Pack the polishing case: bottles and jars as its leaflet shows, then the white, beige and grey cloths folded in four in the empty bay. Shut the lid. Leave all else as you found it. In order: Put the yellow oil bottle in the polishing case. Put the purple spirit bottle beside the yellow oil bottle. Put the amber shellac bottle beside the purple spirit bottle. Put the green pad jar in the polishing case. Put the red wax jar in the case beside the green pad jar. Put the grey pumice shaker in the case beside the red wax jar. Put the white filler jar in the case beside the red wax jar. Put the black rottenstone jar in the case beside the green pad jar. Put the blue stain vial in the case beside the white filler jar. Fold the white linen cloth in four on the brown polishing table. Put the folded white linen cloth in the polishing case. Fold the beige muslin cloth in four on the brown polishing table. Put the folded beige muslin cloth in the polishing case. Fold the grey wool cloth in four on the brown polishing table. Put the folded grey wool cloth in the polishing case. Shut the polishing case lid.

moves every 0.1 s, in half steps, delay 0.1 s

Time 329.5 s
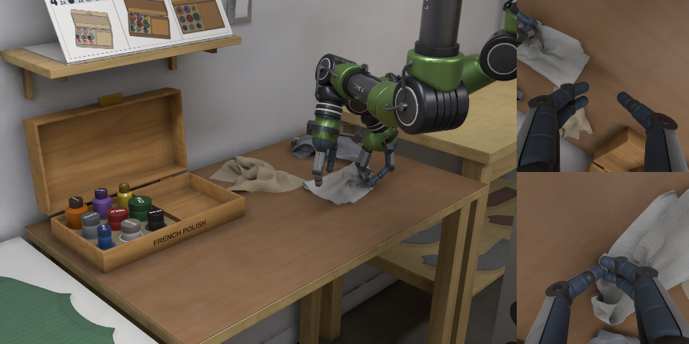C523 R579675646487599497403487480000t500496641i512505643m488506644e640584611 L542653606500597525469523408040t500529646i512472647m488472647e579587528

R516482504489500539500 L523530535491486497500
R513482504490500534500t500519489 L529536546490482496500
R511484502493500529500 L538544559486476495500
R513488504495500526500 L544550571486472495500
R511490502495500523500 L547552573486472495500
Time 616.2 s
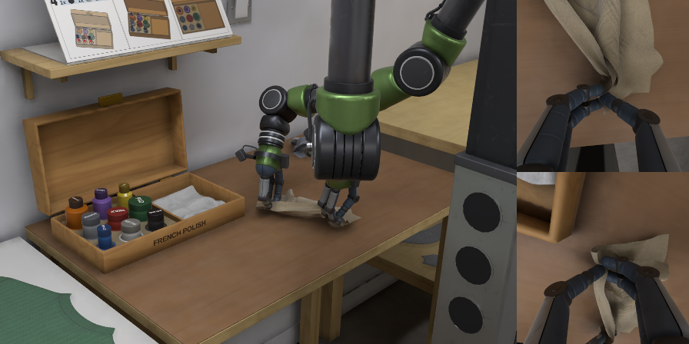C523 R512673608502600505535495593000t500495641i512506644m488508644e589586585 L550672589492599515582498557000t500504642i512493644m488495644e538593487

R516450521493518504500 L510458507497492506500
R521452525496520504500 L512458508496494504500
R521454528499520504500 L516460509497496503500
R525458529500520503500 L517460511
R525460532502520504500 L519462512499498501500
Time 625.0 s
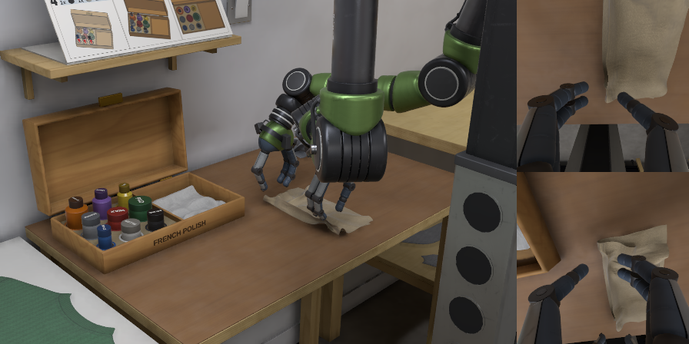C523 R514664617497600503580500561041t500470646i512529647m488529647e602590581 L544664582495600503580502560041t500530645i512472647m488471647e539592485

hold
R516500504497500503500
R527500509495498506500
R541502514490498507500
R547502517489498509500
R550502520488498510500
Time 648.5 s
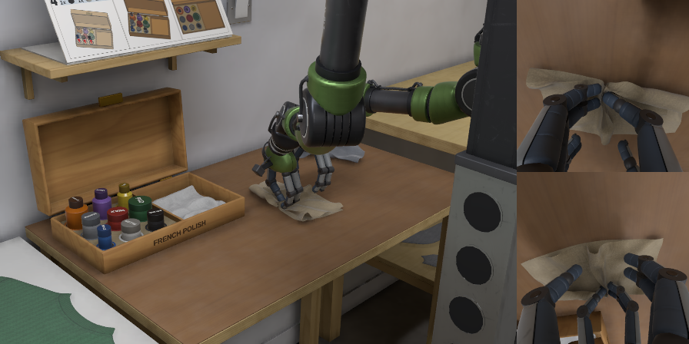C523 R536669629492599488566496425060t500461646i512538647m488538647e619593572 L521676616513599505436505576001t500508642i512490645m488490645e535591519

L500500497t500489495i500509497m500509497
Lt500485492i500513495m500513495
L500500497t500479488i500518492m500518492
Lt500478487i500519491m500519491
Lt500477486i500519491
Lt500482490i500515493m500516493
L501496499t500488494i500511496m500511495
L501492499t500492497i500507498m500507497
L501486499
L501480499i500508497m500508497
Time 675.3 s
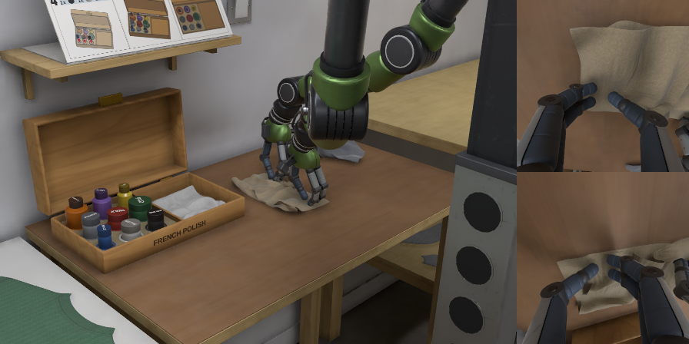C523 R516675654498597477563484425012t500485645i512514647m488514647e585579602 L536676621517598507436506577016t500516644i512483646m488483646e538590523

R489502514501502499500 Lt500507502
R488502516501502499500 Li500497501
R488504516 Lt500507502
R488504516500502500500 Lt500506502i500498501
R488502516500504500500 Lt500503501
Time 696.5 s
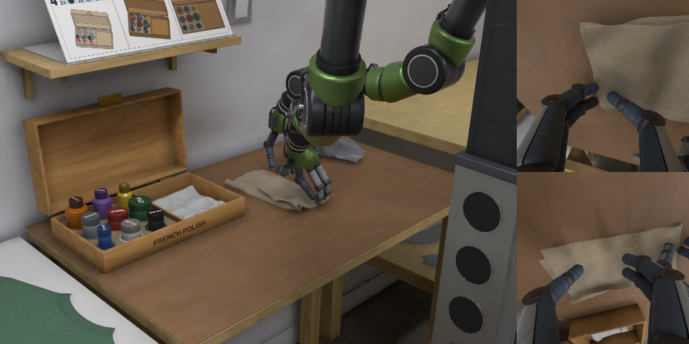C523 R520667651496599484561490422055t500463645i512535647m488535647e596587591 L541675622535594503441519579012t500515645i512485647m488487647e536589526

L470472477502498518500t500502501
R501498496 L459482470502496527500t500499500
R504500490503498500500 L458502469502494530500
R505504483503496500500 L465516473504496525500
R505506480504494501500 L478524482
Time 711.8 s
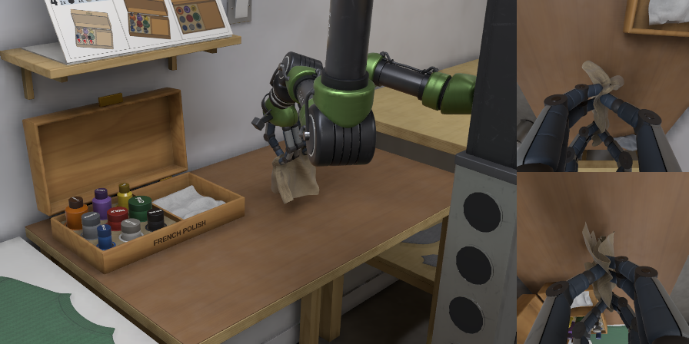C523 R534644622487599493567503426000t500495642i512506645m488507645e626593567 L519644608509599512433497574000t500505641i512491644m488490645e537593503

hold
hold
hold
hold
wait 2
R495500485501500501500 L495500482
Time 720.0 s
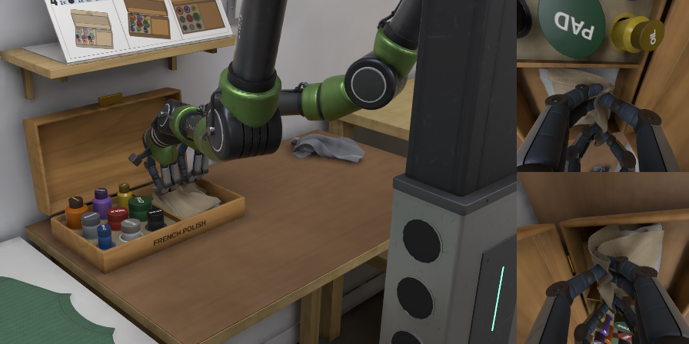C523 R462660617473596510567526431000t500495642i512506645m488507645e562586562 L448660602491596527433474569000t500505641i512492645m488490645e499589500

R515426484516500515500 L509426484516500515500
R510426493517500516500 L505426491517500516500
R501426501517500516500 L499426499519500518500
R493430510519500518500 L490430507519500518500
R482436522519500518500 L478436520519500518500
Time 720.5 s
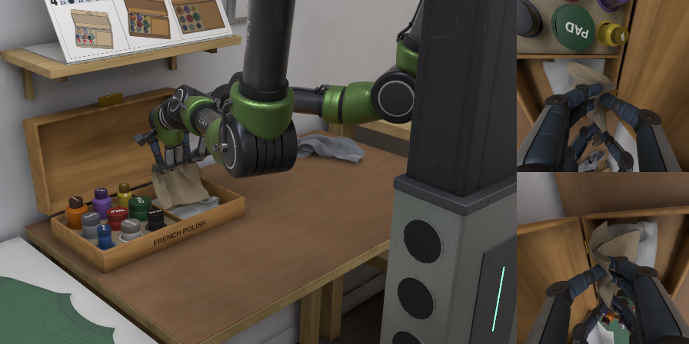C523 R464645615463590522563542435000t500495642i512506645m488507645e573590555 L449645601480590538437458565000t500505641i512492645m488490645e504592489

R471446531519500518500 L468446531518500519500
R462462541516500515500 L460464539515500517500
R458480545513500512500 L456480544513500512500t500481489
R462492544510500510500 L459494541510500510500
R469498536509500508500 L466498534507500507500
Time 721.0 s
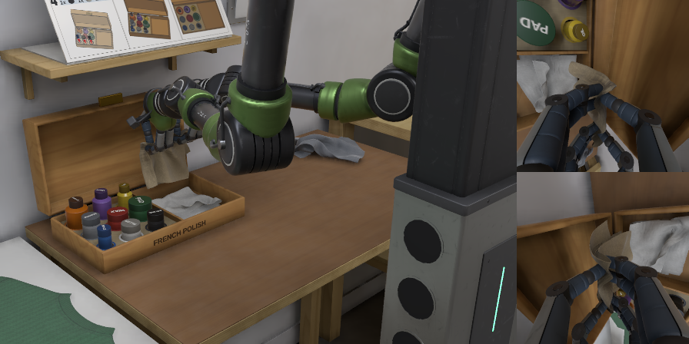C523 R456636622453583532558555440000t500495642i512506645m488507645e571590556 L442636608470583548442444560000t500505641i512492645m488490645e503591491

R481500523 L478500520506500505500
hold
hold
hold
hold
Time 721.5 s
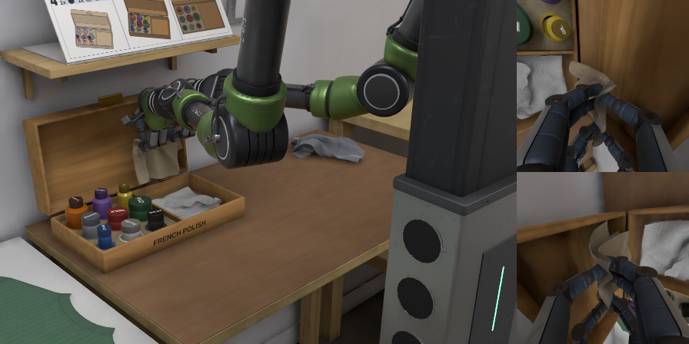C523 R453636626451580534556559442000t500495642i512506645m488507645e567588559 L439636612468580551444441558000t500505641i512492645m488490645e501590495

hold
hold
hold
hold
hold
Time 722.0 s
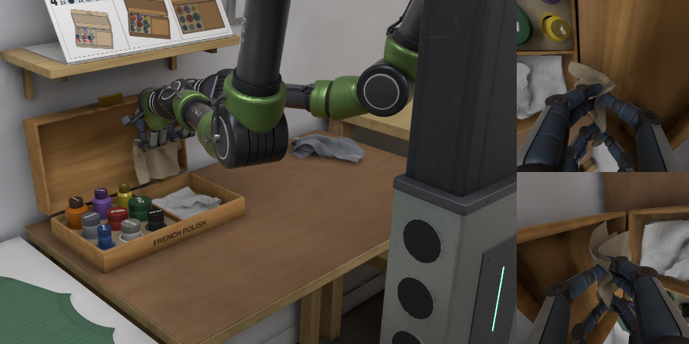C523 R453636626451580534556559442000t500495642i512506645m488507645e567588559 L438636612468580551444441558000t500505641i512492645m488490645e501590495

hold
hold
hold
hold
R508514494 L505516491499500499500
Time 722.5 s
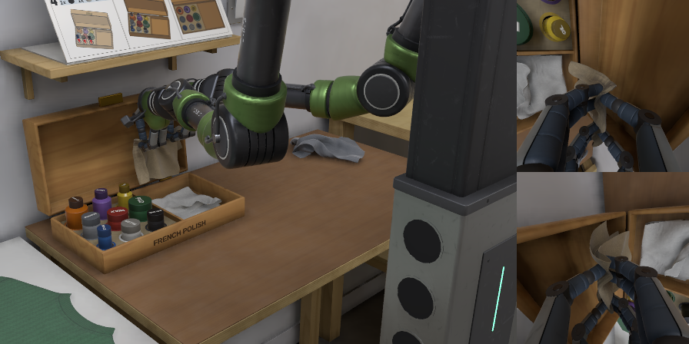C523 R453636626451580534556559442000t500495642i512506645m488507645e567588559 L439636612468580551444441558000t500505641i512492645m488490645e501590495

R517532485499500499500 L514532483
R527548474497500497500 L525548471497500497500
R537552466496500496500 L533552462497500497500
R547548456496500496500 L544548453496500496500
R552538450496500496500 L549538448494500495500m500519491
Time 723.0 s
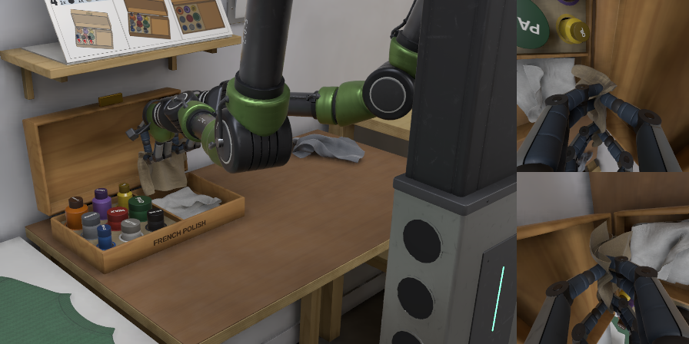C523 R457644622452582533557557441000t500495642i512506645m488507645e569589557 L442644608469581549443443559000t500505641i512492645m488490645e503591492

R558528444494500495500 L555526442
R559516443 L556518440496500496500
R559508440496500496500 L558510439496500496500
R560504439496500496500 L558506439496500496500
R560502439496500496500 L557502436496500496500
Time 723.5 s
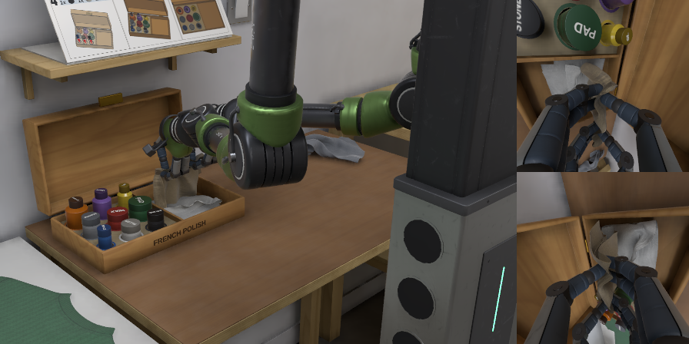C523 R468648610454584530559554439000t500495642i512506645m488507645e581592551 L454648596472584547441446561000t500505641i512492645m488491645e508593481

R562502440496500496500 L559500437496500496500
R560496442 L558494439
R556486446497500497500 L553486443497500497500
R543466458 L540468455
R526448475 L523448472
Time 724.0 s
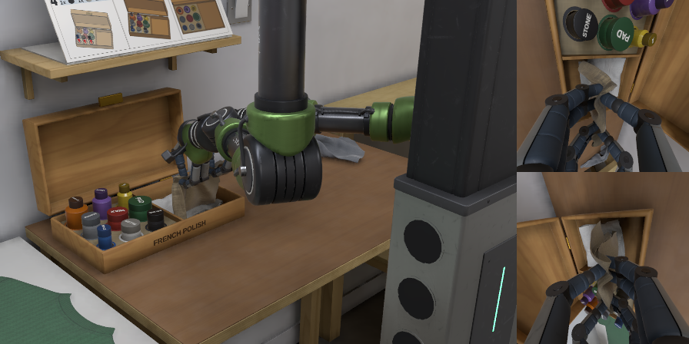C523 R480647598456585528560551438000t500495642i512506645m488507645e594593545 L465647584474585545440449562000t500505641i512492645m488490645e512593467

R500438500501500501500 L499440499501500501500
R481442523 L478442520
R463454542503500503500 L460456539503500503500
R452470551504500504500 L451470550504500504500
R447484557504500504500 L445484555503500506500
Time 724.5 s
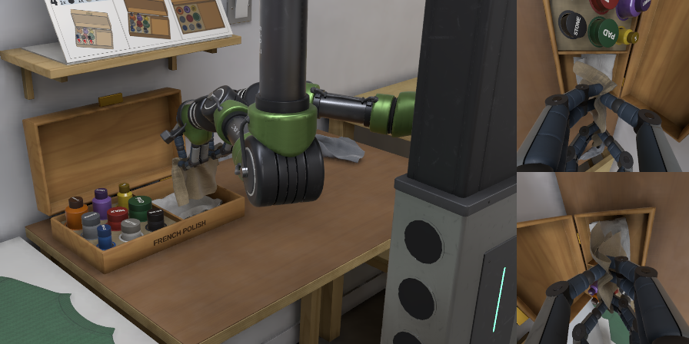C523 R478636600455585529559552438000t500495642i512506645m488507645e595593545 L463636586473585546440448561000t500505641i512492645m488490645e513593466

R447490560504500504500 L442490558503500506500
R445494561504500504500 L441494557504500504500
R445496561506500505500 L441498557506500505500
R444500560 L441502557
R445504561504500504500 L442504558504500504500
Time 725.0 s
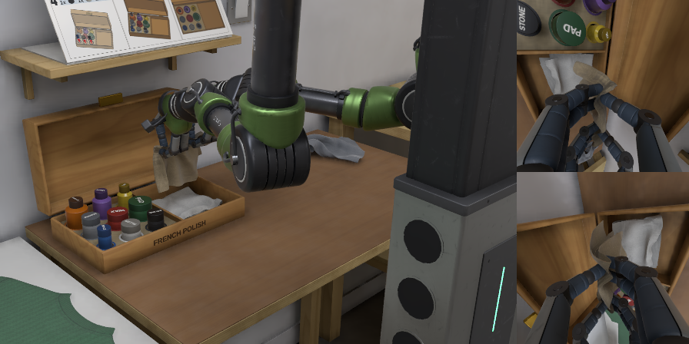C523 R466635613453582531558556440000t500495642i512506645m488507645e583592550 L451635599470582548442444560000t500505641i512492645m488491645e509593479

R447506560 L444506557
R448506558504500501500 L446506554503500503500
R453504550503500503500 L451506547503500503500
R463504539 L462504538503500503500
R480502525 L475502523
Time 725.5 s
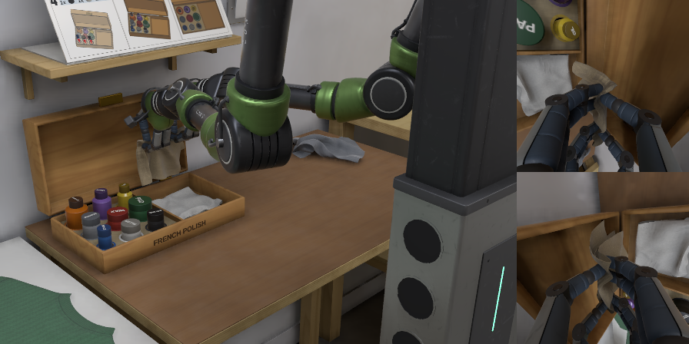C523 R454636624451581533557558441000t500495642i512506645m488507645e570589557 L440636610469581550443442559000t500505641i512492645m488491645e503591492

R492500512501500501500 L488500510
R499498504
hold
hold
hold
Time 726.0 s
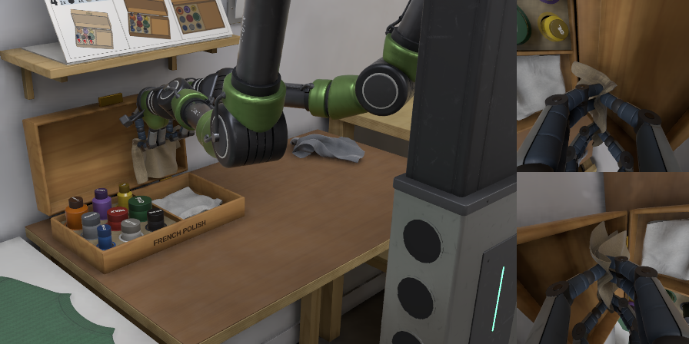C523 R452636626451580533556559442000t500495642i512506645m488507645e566588559 L438636613469580551444441558000t500505641i512492645m488491645e501590496

hold
hold
hold
hold
hold
R510512493 L507512490
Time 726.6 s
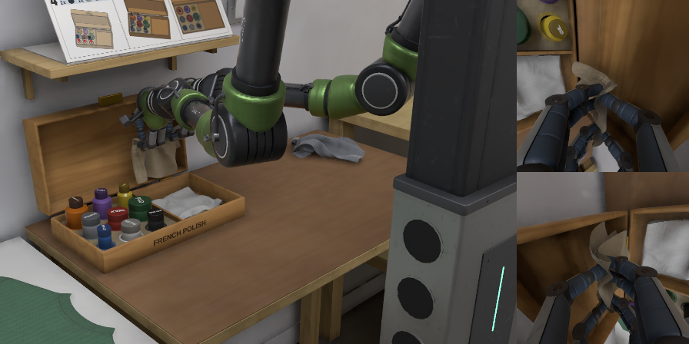C523 R452636626451580533556559442000t500495642i512506645m488507645e566588559 L438636613469580551444441558000t500505641i512492645m488491645e501590496

R518526487499500499500 L512526484499500499500
R526540478497500497500 L520540475497500497500
R530546474496500496500 L527546471496500496500
R534548469496500493500 L532548466494500495500
R536546465493500493500 L534546464493500493500
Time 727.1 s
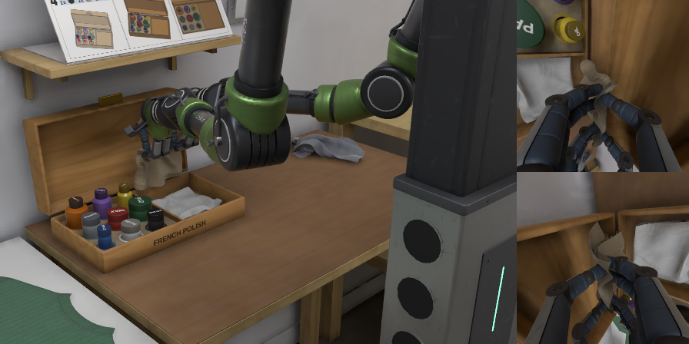C523 R456642623452582532557557441000t500495642i512506645m488507645e569589558 L441642609470582549443443559000t500505641i512492645m488491645e502591493

R537544463491500492500 L534544461491500492500
R537544463490500490500 L534544461490500490500
R537546463488500489500 L534548461488500489500
R536546465485500486500 L534548464487500488500
R537548466485500483500 L534548464485500486500
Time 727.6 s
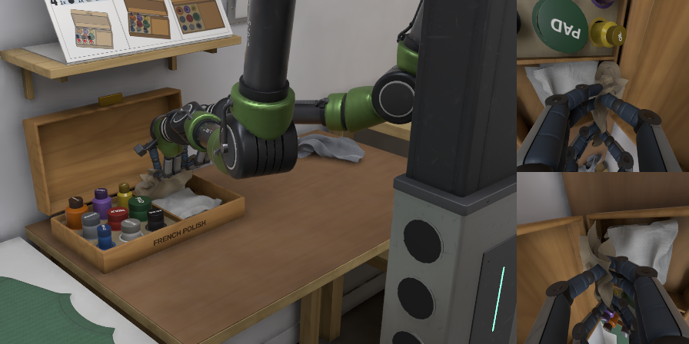C523 R463652615457586527560549437000t500495642i512506645m488507645e573590555 L448652602475586544439451563000t500505641i512492645m488491645e505592489

R536548468485500483500 L533548465484500485500
R536548468484500482500 L533548465481500482500
R534548466480500481500 L533548465480500481500
R534546466477500478500 L533546462477500478500
R534544466477500478500 L531544464477500478500
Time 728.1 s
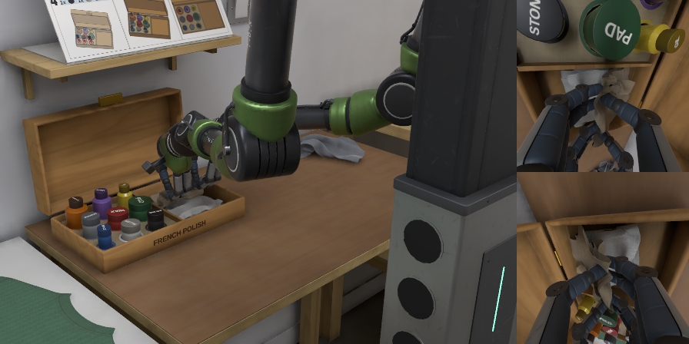C523 R470662608468593516565534432000t500495642i512506645m488507645e575591554 L456662595486593533434466568000t500505641i512492645m488491645e506592487

R532538469478500479500 L529538469478500479500
R526532475481500482500 L525532474481500482500
R518520484 L516520483
L508510488
hold
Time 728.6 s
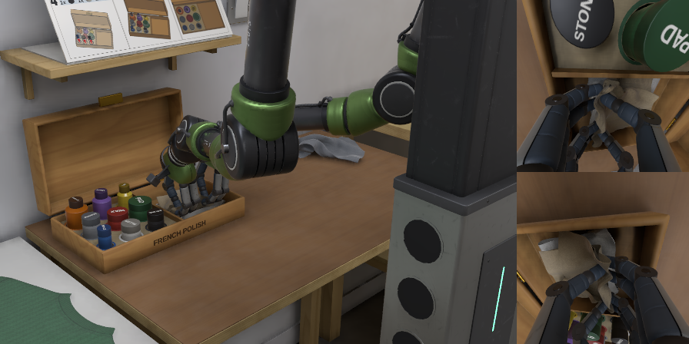C523 R475669603480598503568517429000t500495642i512506645m488507645e574590555 L461669589497598520431483571000t500505641i512492645m488491645e505592488

hold
hold
hold
R506482500501500501500 L501484496501500501500
R508464497504500504500 L503464494504500504500
R510444493506500505500 L507444490506500505500
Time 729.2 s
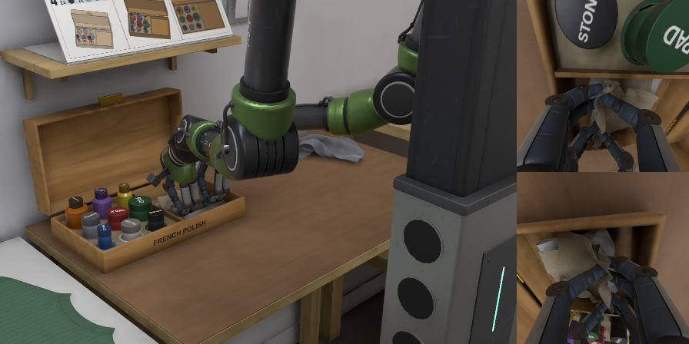C523 R475668603480598503568517429000t500495642i512506645m488507645e574590555 L461668589498598521431483571000t500505641i512492645m488491645e505592488

R512432490509500508500 L510432487507500507500
R518428484509500508500 L515428481507500510500
R522428480510500510500 L521428478510500512500
R527430474512500511500 L527432471512500511500
R533436468512500511500 L530436465512500511500
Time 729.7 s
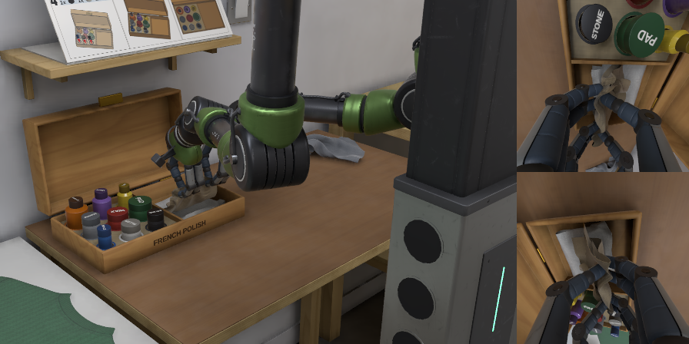C523 R478654600474596509567525430000t500495642i512506645m488507645e582592550 L464654586491596526433475570000t500505641i512492645m488491645e509593479

R543446460512500508500 L538446459510500510500
R548456452509500508500 L544458451510500510500
R554472449509500508500 L551472446509500508500
R555486445507500507500 L553486443507500507500
R556500443506500505500 L555500442
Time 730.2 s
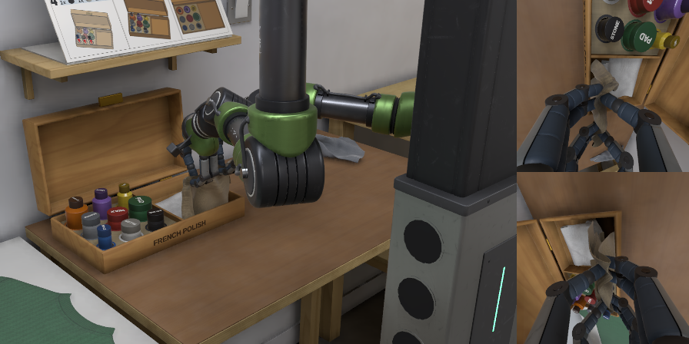C523 R486644591468593516565534432000t500495642i512506645m488507645e597593545 L472644577485593533435465567000t500505641i512492645m488491645e513593465

R555510445504500504500 L555512442504500504500
R555524447 L552524445
R551534449 L549534448
R548542452 L545544449
R547548453 L544550451
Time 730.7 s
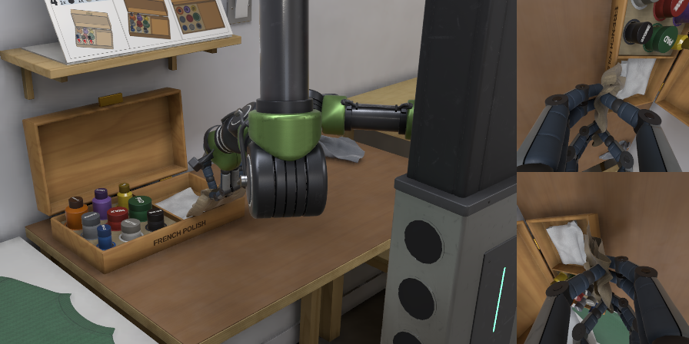C523 R497648580465592519564538433000t500495642i512506645m488507645e611592542 L483648566483592536436462566000t500505641i512492645m488491645e513590451

R547552456496500496500 L542552455496500496500
R545554458493500493500 L541554456493500493500
R544554459490500490500 L541554456490500490500
R541556459488500489500 L540556455488500489500
R541556459487500488500 L538556456487500488500
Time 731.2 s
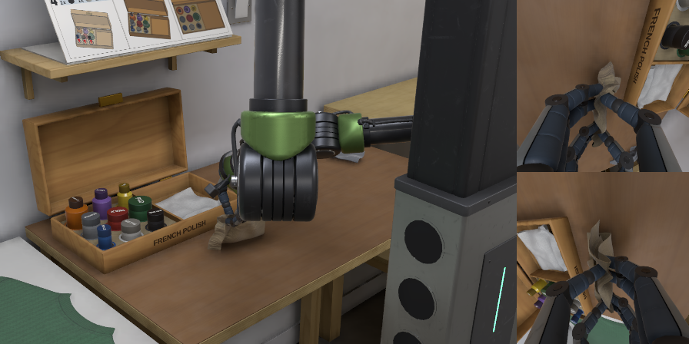C523 R506658571468594515565533432000t500495642i512506645m488507645e618590543 L492658557486594532434467568000t500505641i512492645m488491645e510589445

R541556459485500483500 L538556456484500485500
R541554459484500482500 L537554458483500484500
R540552463482500481500 L537552461481500482500
R534546466483500484500 L533546465483500484500
R527538474485500486500 L527538471485500486500
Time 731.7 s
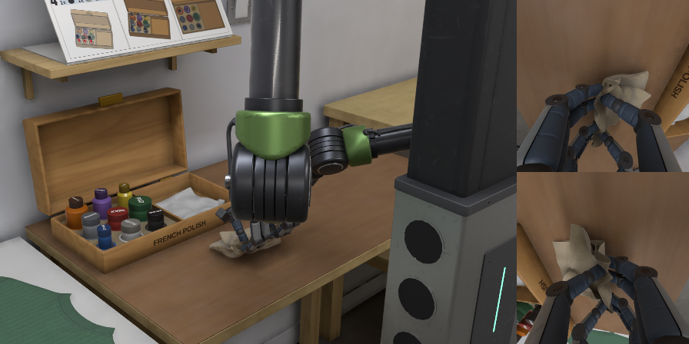C523 R514669563479598505568518429000t500495642i512506645m488507645e619590545 L500669549496598522431482571000t500505641i512492645m488491645e509588444

R519524482490500490500 L516526480490500490500
L508514488
hold
hold
R503502500
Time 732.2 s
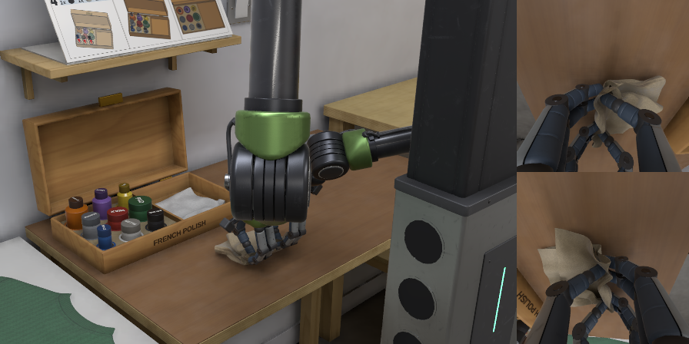C523 R517673560484599499569511428000t500495642i512506645m488507645e619590545 L502673546502599516431489571000t500505641i512492645m488491645e508588444

hold
Rt500519489i500483491m500483491 Lt500485492i500514493m500515493
R504502498t500509496i500491496m500491496 L501500496t500489495i500511495m500512495
R506500497t500494502i500504500m500504500 L503500494t500490496i500510496m500511496
R507500496t500489503i500508501m500508501 L504500493t500498500i500503499m500504498
R507500496t500484503i500512501m500512501 L505500494t500510503i500493501m500495500
R505498494 L507500496t500514504i500490502m500491502
R504498493t500492501i500508501m500507501 L507498496t500517504i500488502m500488502
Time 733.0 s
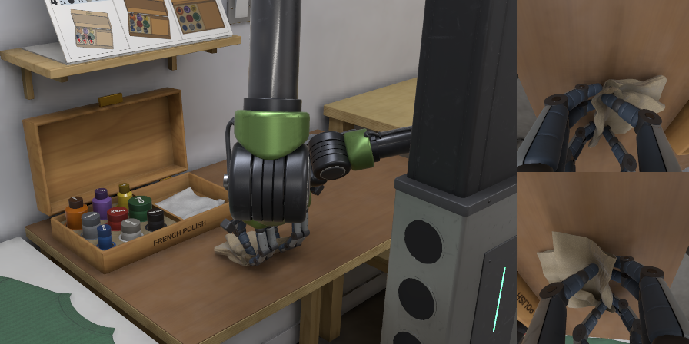C523 R518673559484599499569510428016t500483645i512515646m488516646e619590545 L503673545502599516431489571003t500510643i512489645m488489645e508588443

R504498493t500496500i500505500m500504500 Lt500511502i500491501m500491501
R505498494t500495500i500506500m500506500 L504498496t500507500i500493500m500493500
Ri500505500 L504498496t500505500i500494500m500494500
R506498497t500496500i500504500m500504500 L505498494t500504500i500495500m500495500
R504498496 L505498494
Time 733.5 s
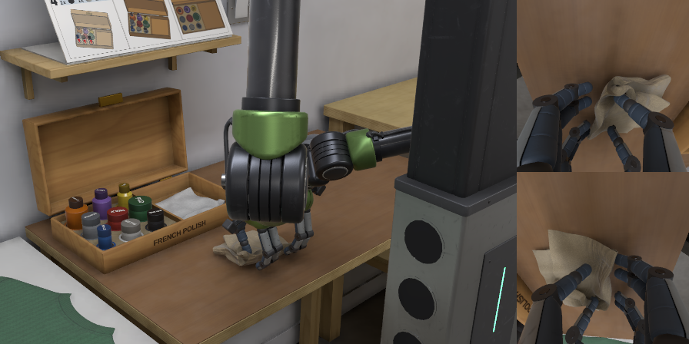C523 R518673558484599499569510428033t500475645i512524647m488524646e620590545 L504673544502599516431489571032t500525646i512476647m488476647e507588443

R507490496 L504490493
R508476494499500499500 L505476491497500497500
R516460498497500497500 L501460484
R523448505496500496500 L494446478496500496500
R533448520 L479448467
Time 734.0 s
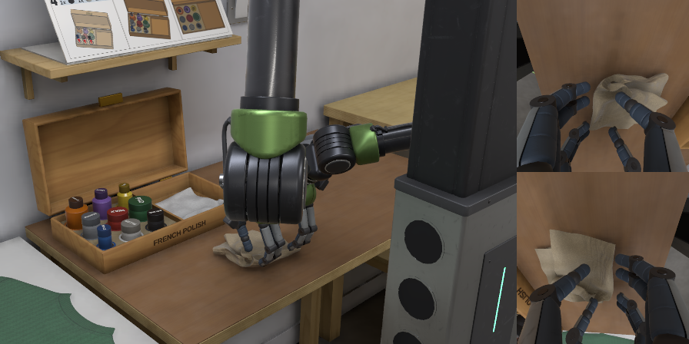C523 R520668557485599498569509428036t500473645i512526647m488526646e622589545 L504668542503599515431491571036t500527646i512474647m488474647e507587441

R542456534 L463456460
R545466545 L453468456
R547474549 L451474456
R541478547 L453478459
R537482540500500500500 L458482466
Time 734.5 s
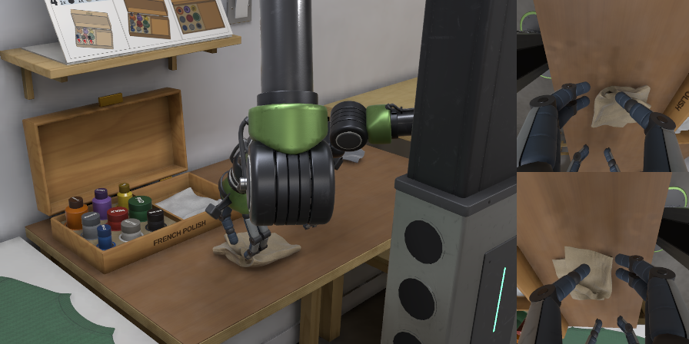C523 R529660565486599497569507428036t500473645i512526647m488526646e630586539 L496660534504599514431493572036t500527646i512474647m488474647e514583432

R526488527 L470488477
R515492517 L483494486
hold
hold
hold
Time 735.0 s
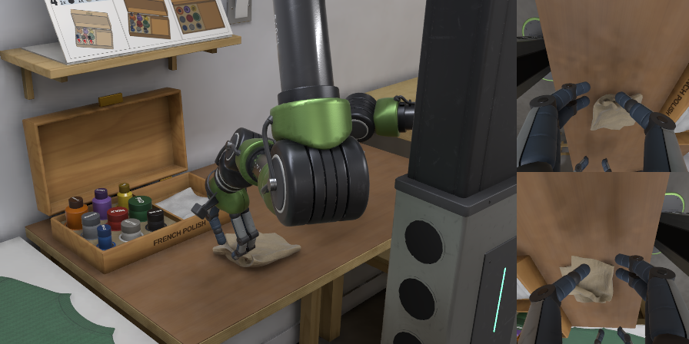C523 R533658570486599497569507428036t500473645i512526647m488526646e633584533 L492658530504599514431493572036t500527646i512474647m488474647e521581429

hold
hold
hold
R501502501
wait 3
R486510503491500495500 L498500511497502497500
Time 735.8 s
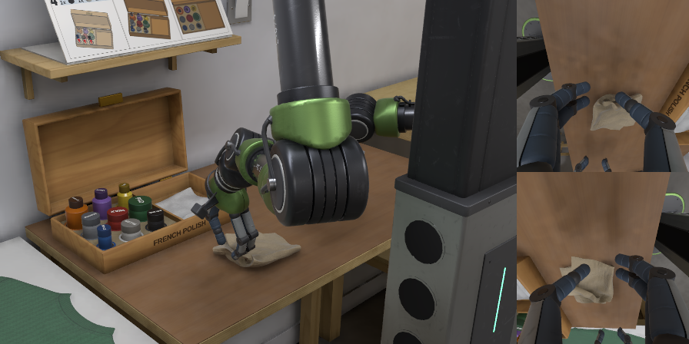C523 R533658570486599497569507428036t500473645i512526647m488526646e633584533 L492658530504599514431493572036t500527646i512474647m488474647e521581429

R471520508484502488500 L494502524496502496500
R455532513475504482500 L488504539494504495500
R447538513471504478500 L487506546494504495500
R445544514470504477500 L486506550494504495500
R448544514471502478500 L487506551494504495500
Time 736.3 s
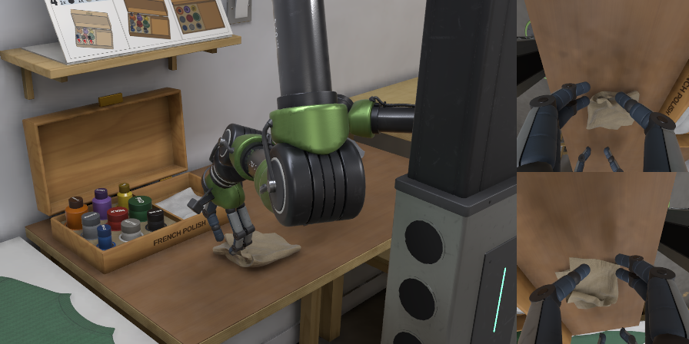C523 R526664571496598483567490427036t500473645i512526647m488526646e621589535 L490659536507599511432497573036t500527646i512474647m488474647e521584435

R459546511478502485500 L489506547
R472546507 L491506541
R483540503 L494506533
R489532500 L495504526
R489520503 L498504523
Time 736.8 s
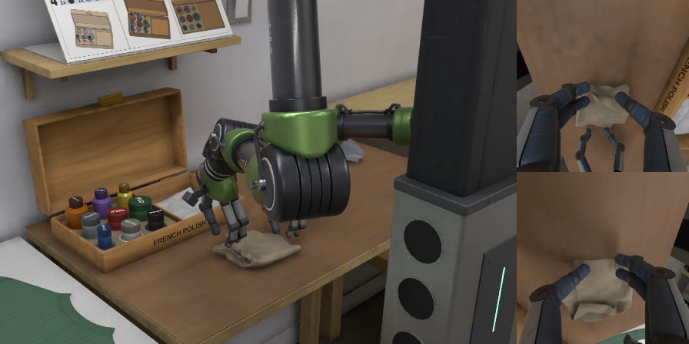C523 R519673573504596471565475428036t500473645i512526647m488526646e604593541 L488661545509599508433500574036t500527646i512474647m488474647e519589446

R485510508 L501504523
R483506509 L502504527
R481504512t500495501 L504504528
R479502513t500493502 L502506530
R481502515 L502506530
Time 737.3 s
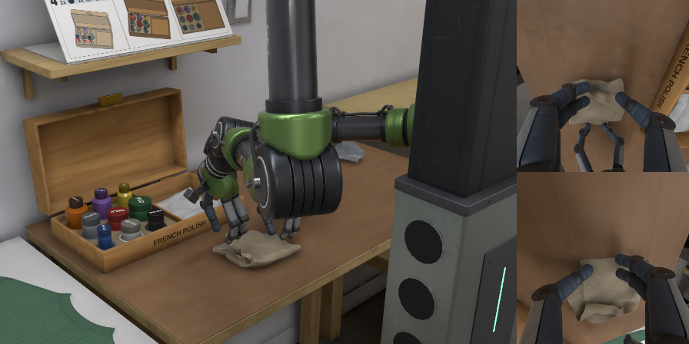C523 R516675575504596472565476428031t500478644i512526647m488526646e600593543 L488662550509599508433500574036t500527646i512474647m488474647e517590451

R481502515t500492502 L502506530
R481502515t500491503 L504504531
R481502515t500490503 L505504530
R483502512t500490502 L505504530
R490492510t500489502 L508506532
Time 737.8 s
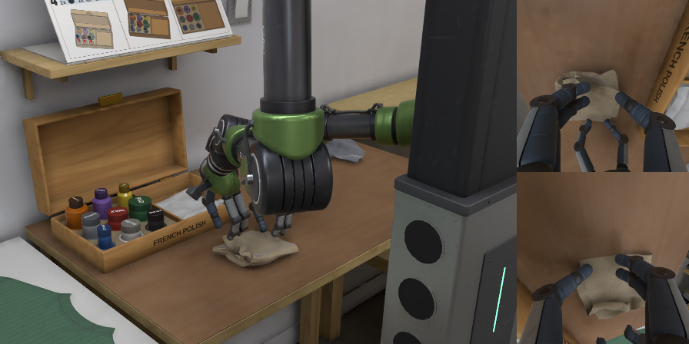C523 R511675578504596472565476428032t500476645i512526647m488526646e596593545 L488663557509599508433500574036t500527646i512474647m488474647e515591456

R502478507t500489502 L512506536
R519466507 L517506541
R534458505t500501500 L523504543
R548456501t500506499 L527504542
R558458500 L527504539
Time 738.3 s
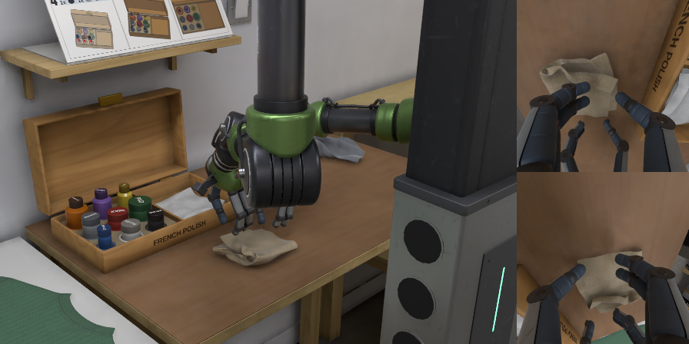C523 R513669580504596472565476428041t500467647i512526647m488526646e597593544 L491664565509599508433500574036t500527646i512474647m488474647e512593463

R558462500t500504499 L525506537
R555468500 L522506535
R547474500 L518504531
R538478500 L513502524
R524484501 L509502514
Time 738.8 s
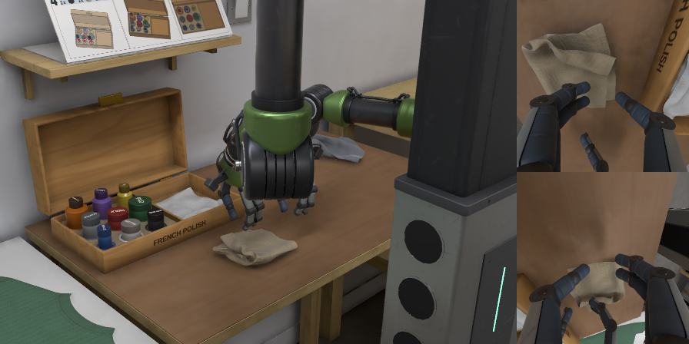C523 R525662580504596472565476428036t500472646i512526647m488526646e606592539 L496666573509599508433500574036t500527646i512474647m488474647e511593470

R513492498 L506500505
hold
hold
hold
L500508503506500505500
L500516506510500510500
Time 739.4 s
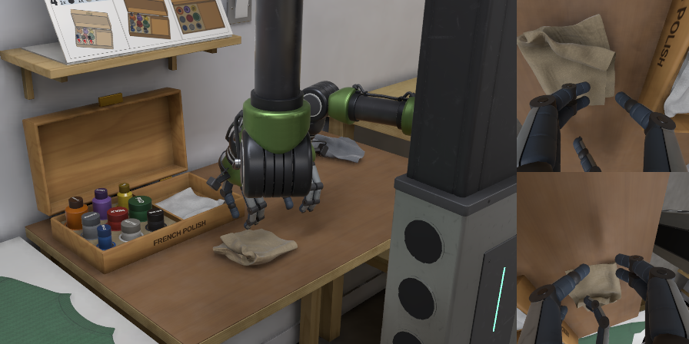C523 R527661580504596472565476428036t500472646i512526647m488526646e608592537 L497666574509599508433500574036t500527646i512474647m488474647e511593472

L502526507513500512500
L503530508516500512500
L503532506
L500528503
L490518493
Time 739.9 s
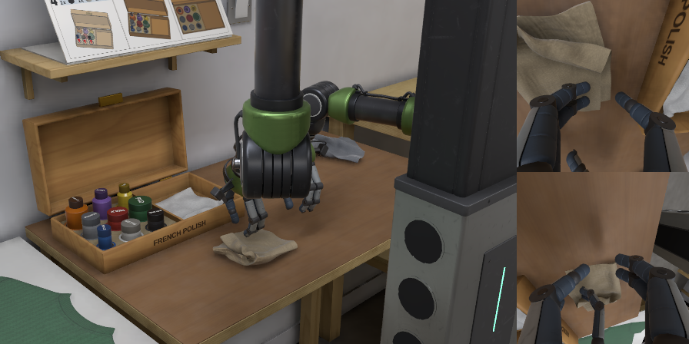C523 R527661580504596472565476428036t500472646i512526647m488526646e608592537 L497672576502599517433489574036t500527646i512474647m488474647e511593471

L481508485
L474500475
L471496473
L469496471
L471496470
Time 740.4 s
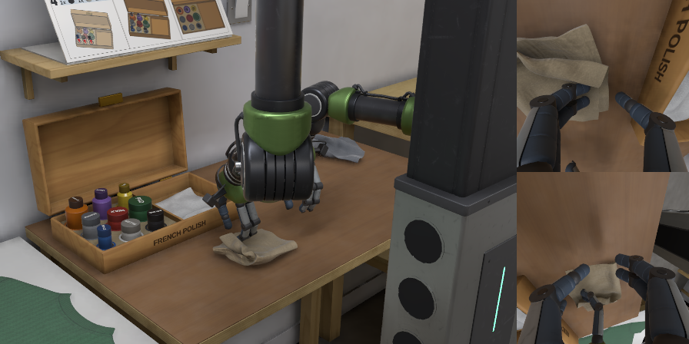C523 R527661580504596472565476428036t500472646i512526647m488526646e608592537 L492673573502599517433488574036t500527646i512474647m488474647e511593469

L471494470
L471494470
L471494470
L471494470
L471496470
